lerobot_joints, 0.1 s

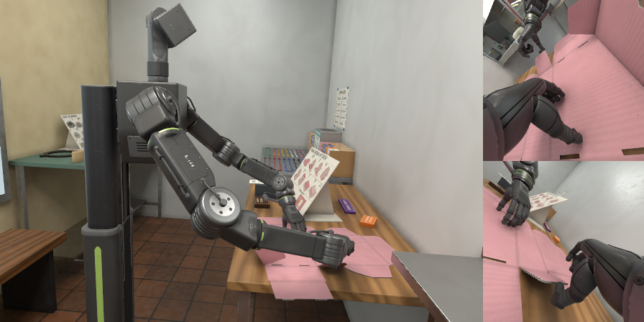R joints 33 33 -41 58 -58 42 90, 599 -180 56, 30 43 -85, 49 70 52, 27, tips 11 12 90, 13 68 91, 5 37 62, -9 33 56, -18 33 50. L joints 45 29 -71 76 78 -44 -40, 510 54 14, 1 -2 -100, -31 95 -2, 71, tips 12 4 104, 18 -81 105, 3 -80 105, -10 -81 102, -24 -81 89. Torso joints 786. Base. Camera 234 -1055 503, 8 98 -19, 100 -7 4
{"right_j1.pos": 33.4, "right_j2.pos": 32.6, "right_j3.pos": -41.1, "right_j4.pos": 58.0, "right_j5.pos": -58.2, "right_j6.pos": 41.9, "right_j7.pos": 90.0, "right_grip.pos": 34, "right_thumb_x.pos": 10.9, "right_thumb_y.pos": 12.4, "right_thumb_z.pos": 90.1, "right_index_x.pos": 13.0, "right_index_y.pos": 67.9, "right_index_z.pos": 91.0, "right_middle_x.pos": 5.4, "right_middle_y.pos": 36.5, "right_middle_z.pos": 62.0, "right_ring_x.pos": -8.7, "right_ring_y.pos": 33.4, "right_ring_z.pos": 55.6, "right_little_x.pos": -18.3, "right_little_y.pos": 33.0, "right_little_z.pos": 50.0, "left_j1.pos": 45.2, "left_j2.pos": 28.9, "left_j3.pos": -70.9, "left_j4.pos": 75.7, "left_j5.pos": 77.8, "left_j6.pos": -43.8, "left_j7.pos": -40.2, "left_grip.pos": 88, "left_thumb_x.pos": 12.1, "left_thumb_y.pos": 3.5, "left_thumb_z.pos": 104.4, "left_index_x.pos": 17.7, "left_index_y.pos": -80.5, "left_index_z.pos": 105.2, "left_middle_x.pos": 2.5, "left_middle_y.pos": -79.7, "left_middle_z.pos": 105.1, "left_ring_x.pos": -10.4, "left_ring_y.pos": -81.3, "left_ring_z.pos": 102.1, "left_little_x.pos": -23.6, "left_little_y.pos": -81.2, "left_little_z.pos": 88.8, "t1.pos": 785.6, "forward.pos": 0.0, "left.pos": 0.0, "turn_left.pos": 0.0}

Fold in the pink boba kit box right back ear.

{"right_j1.pos": 33.4, "right_j2.pos": 32.1, "right_j3.pos": -41.3, "right_j4.pos": 58.5, "right_j5.pos": -58.1, "right_j6.pos": 41.2, "right_j7.pos": 90.6, "right_grip.pos": 32, "right_thumb_x.pos": 18.0, "right_thumb_y.pos": 13.4, "right_thumb_z.pos": 89.5, "right_index_x.pos": 13.2, "right_index_y.pos": 67.1, "right_index_z.pos": 91.4, "right_middle_x.pos": 5.4, "right_middle_y.pos": 36.6, "right_middle_z.pos": 62.1, "right_ring_x.pos": -8.8, "right_ring_y.pos": 33.5, "right_ring_z.pos": 55.8, "right_little_x.pos": -18.1, "right_little_y.pos": 33.0, "right_little_z.pos": 49.7, "left_j1.pos": 44.5, "left_j2.pos": 28.0, "left_j3.pos": -70.8, "left_j4.pos": 73.7, "left_j5.pos": 78.9, "left_j6.pos": -43.1, "left_j7.pos": -42.2, "left_grip.pos": 70, "left_thumb_x.pos": 13.7, "left_thumb_y.pos": -13.2, "left_thumb_z.pos": 105.8, "left_index_x.pos": 17.6, "left_index_y.pos": -80.6, "left_index_z.pos": 105.1, "left_middle_x.pos": 2.3, "left_middle_y.pos": -82.1, "left_middle_z.pos": 106.2, "left_ring_x.pos": -10.5, "left_ring_y.pos": -81.7, "left_ring_z.pos": 102.2, "left_little_x.pos": -23.6, "left_little_y.pos": -81.2, "left_little_z.pos": 88.8, "t1.pos": 784.4, "forward.pos": 0.0, "left.pos": 0.1, "turn_left.pos": 0.0}
